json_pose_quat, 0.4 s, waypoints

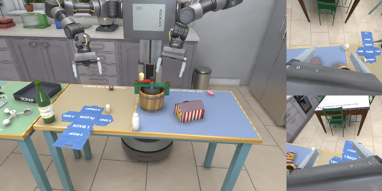R 635 -253 300, 74 35 -57, 42 -91 0, 110. L 600 150 319, 56 -19 -81, -25 -97 5, 108. Base. Camera 1457 125 702, -85 -10 -52, -12 99 1
{"right": {"position": [0.635, -0.253, 0.300], "rotation": [0.100, -0.866, -0.192, -0.451], "gripper": 0.110}, "left": {"position": [0.600, 0.150, 0.319], "rotation": [0.062, 0.944, -0.112, 0.305], "gripper": 0.108}, "base": [0.000, 0.000, 0.000]}

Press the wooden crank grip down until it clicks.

{"right": {"rotation": [0.100, -0.866, -0.193, -0.451]}, "left": {"position": [0.673, 0.223, 0.309], "rotation": [0.089, 0.892, -0.169, 0.409], "gripper": 0.110}}
